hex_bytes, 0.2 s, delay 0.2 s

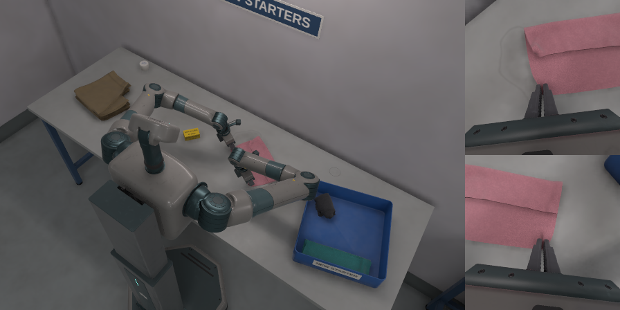R 126 1547 1065, 29 95 12, 39 0 -92, 7. L 37 1547 1288, 29 95 12, 38 0 -92, 6. Base. Camera 1565, 2 78 63, 100 -2 0

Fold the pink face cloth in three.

7F57F87FD800800800F0C803806802800800800F0C800800800
